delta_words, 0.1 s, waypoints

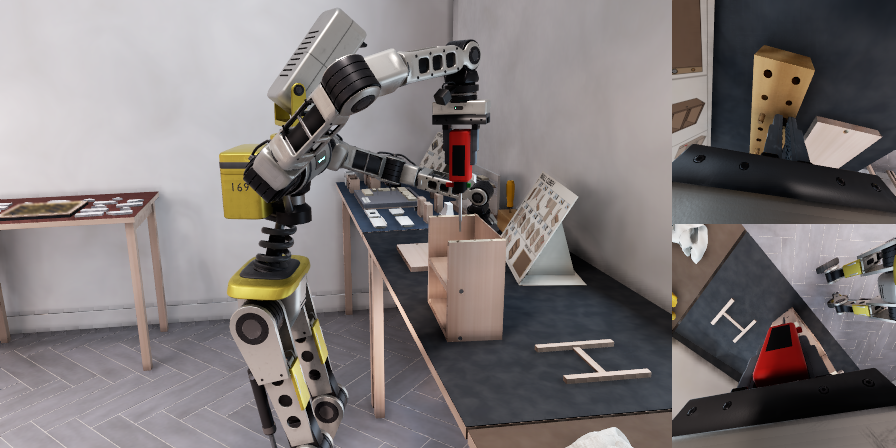R 257 193 1249, 1 100 -1, -91 1 41, 42. L 410 569 1784, -3 96 29, -99 0 -11, 6. Base. Camera 1432, -1 25 97, 100 3 0

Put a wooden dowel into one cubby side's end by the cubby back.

R up 1 near 1 close 10 L left 1 up 18 near 1 cw 1 close 6 B500500500
